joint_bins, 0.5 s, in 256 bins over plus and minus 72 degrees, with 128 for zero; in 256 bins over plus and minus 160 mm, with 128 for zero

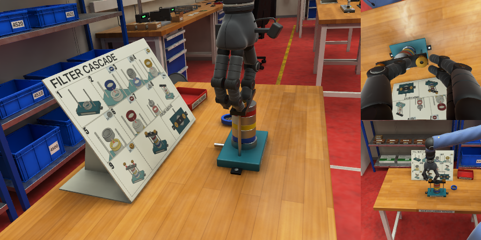R joints 115 18 -116 90 -72 23 116, 829 -37 1013, 0 0 -100, 71 70 -1, 43, tips 0 -35 177, 15 30 178, -15 30 178. Torso joints 657. Base. Camera 1040 574 1254, -11 -90 -41, -98 16 -9

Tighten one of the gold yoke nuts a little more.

136 129 122 132 132 134 82 63 128 133 128 128 128 128 128 127 128 128 128 128 128
